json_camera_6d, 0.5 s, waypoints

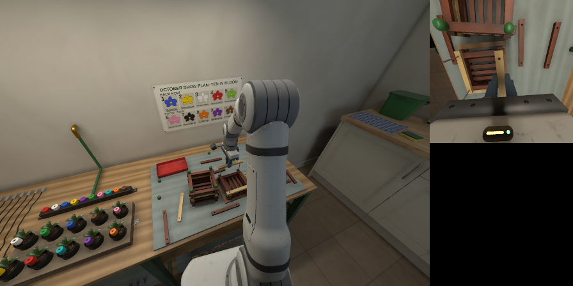R 75 117 792, 0 79 62, -36 -58 73, 15. Camera 726, 0 -79 -62
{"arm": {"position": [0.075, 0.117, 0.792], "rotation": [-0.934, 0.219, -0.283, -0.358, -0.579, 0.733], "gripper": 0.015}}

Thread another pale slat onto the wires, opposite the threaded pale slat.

{"arm": {"position": [0.075, 0.159, 0.825], "rotation": [-0.931, 0.225, -0.288, -0.366, -0.575, 0.732], "gripper": 0.000}}
